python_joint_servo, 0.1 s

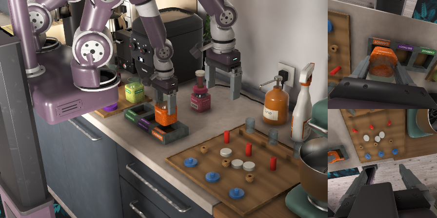R joints 30 19 16 110 0 35 -30, 371 -368 319, 0 0 -100, 0 -100 0, 94. L joints -32 54 20 88 0 18 32, 406 -27 117, -1 0 -100, 0 100 0, 65. Torso joints 963. Base. Camera -495 -1311 914, 51 73 -46, 81 -59 -5
right.servo_j([0.520, 0.337, 0.281, 1.913, -0.001, 0.611, -0.519])
right.gripper.move(0.094)
left.servo_j([-0.556, 0.949, 0.349, 1.534, 0.005, 0.317, 0.552])
left.gripper.move(0.065)
torso.move(0.963)
base.move(0.000, 0.000, 0.000)

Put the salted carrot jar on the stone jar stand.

right.servo_j([0.519, 0.336, 0.282, 1.914, -0.001, 0.610, -0.519])
left.servo_j([-0.568, 0.962, 0.347, 1.520, 0.017, 0.316, 0.552])
left.gripper.move(0.055)
